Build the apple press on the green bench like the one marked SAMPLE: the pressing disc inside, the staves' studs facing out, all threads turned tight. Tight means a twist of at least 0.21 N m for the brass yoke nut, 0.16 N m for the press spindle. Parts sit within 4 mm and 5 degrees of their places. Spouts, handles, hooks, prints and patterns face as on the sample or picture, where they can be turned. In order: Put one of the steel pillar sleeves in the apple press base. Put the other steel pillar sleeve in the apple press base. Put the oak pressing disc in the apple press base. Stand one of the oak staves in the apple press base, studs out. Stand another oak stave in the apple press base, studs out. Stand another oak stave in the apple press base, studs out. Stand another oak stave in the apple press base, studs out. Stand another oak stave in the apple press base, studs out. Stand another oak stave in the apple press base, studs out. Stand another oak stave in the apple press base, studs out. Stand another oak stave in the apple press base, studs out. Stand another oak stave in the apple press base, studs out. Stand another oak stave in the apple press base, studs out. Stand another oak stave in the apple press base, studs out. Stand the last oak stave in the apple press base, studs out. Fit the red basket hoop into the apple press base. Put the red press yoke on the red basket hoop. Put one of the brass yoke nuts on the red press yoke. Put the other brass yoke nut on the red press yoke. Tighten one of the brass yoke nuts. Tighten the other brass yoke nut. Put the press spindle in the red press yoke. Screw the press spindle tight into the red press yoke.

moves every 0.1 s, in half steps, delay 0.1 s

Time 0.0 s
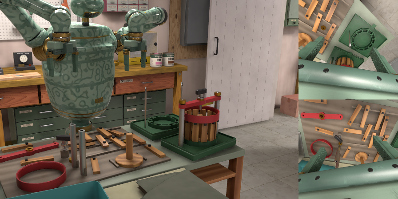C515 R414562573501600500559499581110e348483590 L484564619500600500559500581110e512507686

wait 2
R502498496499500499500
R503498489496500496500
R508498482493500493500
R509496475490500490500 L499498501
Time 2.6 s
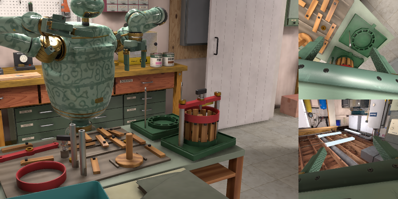C515 R445512533595495469531527591110e326521576 L484564619500600500559500581110e512506686

R525460567468450475500e509556469
R522476578467448482500e514556468
R519498587466446491500e519548468
R516520590467446501500e525542468
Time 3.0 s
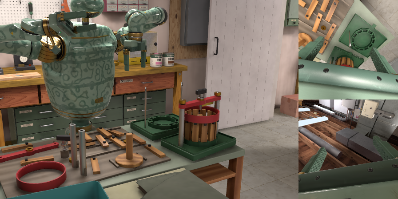C515 R449508547598482503505544590110e328532570 L484564619500600500559500581110e512507686

R513542589467444509500e529538467
R509562582468448519500e531534468
R504578574468452527500e535526470
R500590561467456534500e536520468
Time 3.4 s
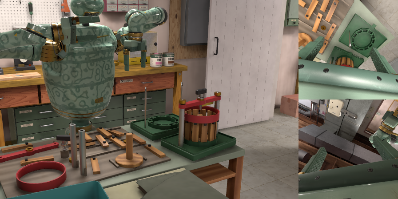C515 R451520564591498542468561573110e334539564 L484564619500600500559500581110e512507686

R496600548466460540500e540516470
R491602531468466544500
R487604515468472550500
R484598501469480552500e543508473
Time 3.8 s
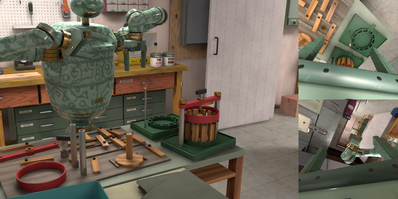C515 R449543571570540559431557543110e343542558 L484564619500600500559500581110e512507686

R481592488469488554500e540498478 Le499498501
R478582477469494554500e540494478
R477570467469500552500e540494481
R477560458470506550500e539490483
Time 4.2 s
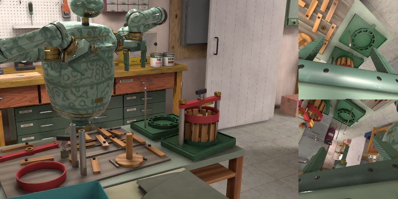C515 R446558567549571551413538531110e351541554 L484564619500600500559500581110e512506686

R476546454470510547500
R476534454471514544500
R477524456472516540500
R480516456474520536500
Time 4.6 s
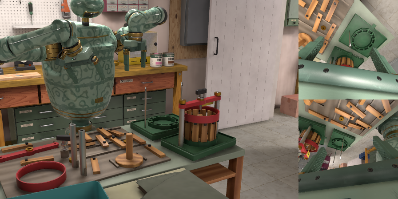C515 R441566557527591531407516534110e358539551 L484564619500600500559500581110e512506686

R481508460477520531500
R484502463478520526500
R485498467480520525500
R488496473481520521500
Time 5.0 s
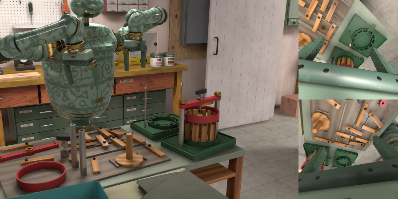C515 R437567548509599511412503548110e363536550 L484564619500600500559500581110e512506686

R489492477484518515500
R492492480487514512500
R493492484490512510500
R495494489491510508500
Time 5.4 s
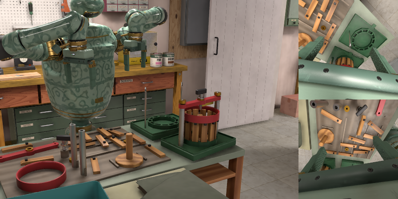C515 R436566545502600503417500556110e366534549 L484564619500600500559500581110e512506686

R496496493494508506500
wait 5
R499498501
hold
hold
R499506499500500500460 L507500513
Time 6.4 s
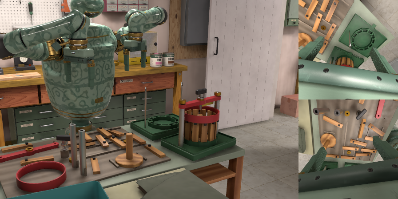C515 R435566544500600500419500559110e367533549 L484564619500600500559500581110e512506686

R499516493500500500460 L519502529
R496530484499500501460 L537502553
R495542477499500501465 L553504574
R492554472 L565504592
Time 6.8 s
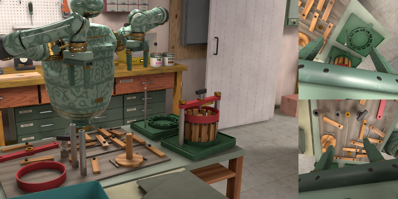C515 R435570541499600500419499559047e366535549 L489565626501600499559500581110e517507696

R492562466 L575504605
R491564464499500499500 L578504611e536526623
R491562464 L580506614e528534625
R492554469 L579508612
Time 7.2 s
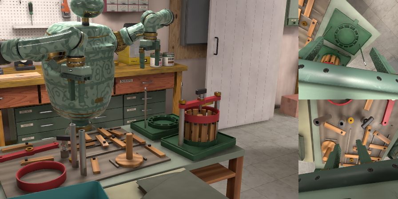C515 R433583534500600500419500559037e364540549 L505566648500600499559501581110e525512722

R492544474 L580506614
R495528483 L578506614
R497516491 L578506614
L580506614
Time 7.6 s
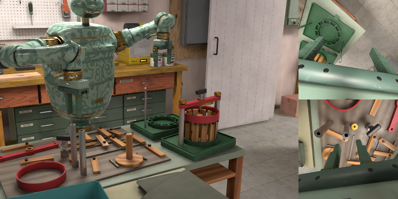C515 R432591529500600500419500559037e363542549 L521568671500600499559501581110e524520747

L582506613
L581506611
L579506612
L572504602
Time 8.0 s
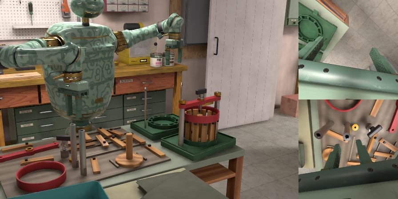C515 R433592529500600500419500559037e363543549 L540569697500600499559501581110e518529765

L563504589
L545502562
L530502540
L515500519
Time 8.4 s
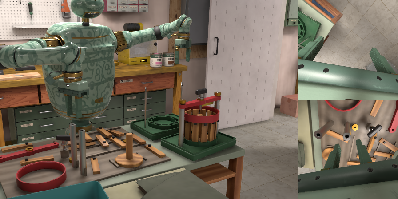C515 R433592529500600500419500559037e363543549 L549570710500600499559501581110e514534772

hold
hold
hold
R497506497
R494512494500498500500
